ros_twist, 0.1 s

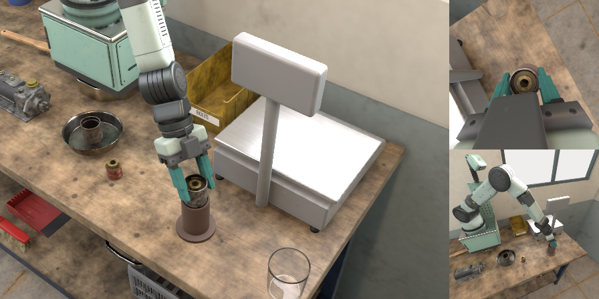R 282 520 1032, 17 47 -87, 94 -33 0, 49. Camera 854 962 1835, -60 -40 -69, -57 82 3

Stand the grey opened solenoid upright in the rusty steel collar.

twist: {linear: {x: 0.001, y: 0.001, z: -0.027}, angular: {x: 0.00, y: 0.00, z: 0.00}}
gripper: {position: 0.036}
